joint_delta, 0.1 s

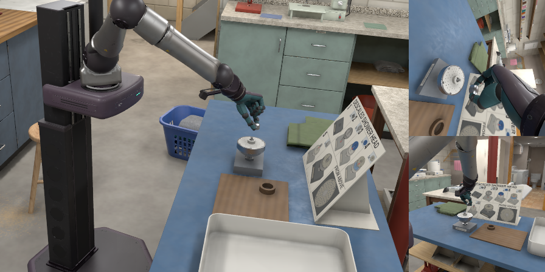R joints 41 52 56 103 -4 14 -104, 594 114 1009, 53 -1 -85, 2 100 0, 10, tips 18 30 124, 17 65 125, 7 45 63, -11 43 56, -22 41 51. Torso joints 763. Base. Camera 984 -1379 1701, -32 84 -44, 92 39 7

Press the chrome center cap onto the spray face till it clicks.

R477512492518499478493490t503532486i504468486m500500500r500499500l500500500 B500500500
